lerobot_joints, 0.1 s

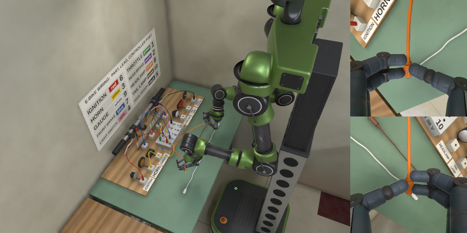R joints -26 -18 121 22 -100 61, 357 -74 136, 43 -3 -90, 74 -56 37, 3, tips 0 -9 127, 12 10 131, -12 11 132. L joints 8 -21 119 15 -108 32, 361 245 112, 39 15 -91, -69 -60 -40, 3, tips 0 9 126, 12 -11 130, -12 -12 131. Torso joints 766. Base. Camera -56 1001 1390, 35 -60 -72, -90 -44 -7
{"right_j1.pos": -26.1, "right_j2.pos": -18.5, "right_j3.pos": 120.6, "right_j4.pos": 22.0, "right_j5.pos": -100.4, "right_j6.pos": 60.7, "right_grip.pos": 2, "right_thumb_x.pos": 0.0, "right_thumb_y.pos": -8.8, "right_thumb_z.pos": 126.9, "right_index_x.pos": 11.5, "right_index_y.pos": 10.3, "right_index_z.pos": 130.6, "right_middle_x.pos": -11.5, "right_middle_y.pos": 11.3, "right_middle_z.pos": 131.7, "left_j1.pos": 7.7, "left_j2.pos": -21.2, "left_j3.pos": 119.2, "left_j4.pos": 15.0, "left_j5.pos": -107.9, "left_j6.pos": 32.2, "left_grip.pos": 2, "left_thumb_x.pos": 0.0, "left_thumb_y.pos": 8.7, "left_thumb_z.pos": 126.4, "left_index_x.pos": 11.5, "left_index_y.pos": -10.6, "left_index_z.pos": 129.9, "left_middle_x.pos": -11.5, "left_middle_y.pos": -11.7, "left_middle_z.pos": 131.2, "t1.pos": 766.3, "forward.pos": 0.0, "left.pos": 0.0, "turn_left.pos": 0.0}

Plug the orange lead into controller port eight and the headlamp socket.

{"right_j1.pos": -17.5, "right_j2.pos": -20.5, "right_j3.pos": 124.9, "right_j4.pos": 25.8, "right_j5.pos": -95.7, "right_j6.pos": 58.5, "right_grip.pos": 0, "right_thumb_x.pos": 0.0, "right_thumb_y.pos": 4.2, "right_thumb_z.pos": 117.9, "right_index_x.pos": 11.5, "right_index_y.pos": -2.2, "right_index_z.pos": 123.4, "right_middle_x.pos": -11.5, "right_middle_y.pos": -3.6, "right_middle_z.pos": 122.6, "left_j1.pos": -3.8, "left_j2.pos": -20.8, "left_j3.pos": 122.1, "left_j4.pos": 22.0, "left_j5.pos": -99.7, "left_j6.pos": 51.8, "left_grip.pos": 0, "left_thumb_x.pos": 0.0, "left_thumb_y.pos": -3.3, "left_thumb_z.pos": 118.4, "left_index_x.pos": 11.5, "left_index_y.pos": 0.8, "left_index_z.pos": 123.1, "left_middle_x.pos": -11.5, "left_middle_y.pos": 2.3, "left_middle_z.pos": 122.3, "t1.pos": 766.3, "forward.pos": 0.0, "left.pos": 0.0, "turn_left.pos": 0.0}
